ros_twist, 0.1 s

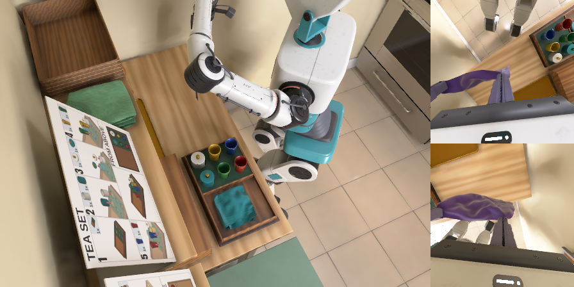R 471 -117 303, 1 0 -100, 35 -94 0, 2. L 409 52 303, 1 0 -100, -35 94 -1, 2. Base. Camera 66 888 1230, 16 -47 -87, -93 -36 3

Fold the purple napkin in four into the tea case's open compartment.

right_twist: {linear: {x: -0.070, y: -0.083, z: 0.004}, angular: {x: 0.00, y: 0.00, z: 0.00}}
right_gripper: {position: 0.000}
left_twist: {linear: {x: -0.071, y: -0.076, z: -0.001}, angular: {x: 0.00, y: 0.00, z: 0.00}}
left_gripper: {position: 0.000}
cmd_vel: {linear: {x: 0.000, y: 0.000}, angular: {z: 0.00}}
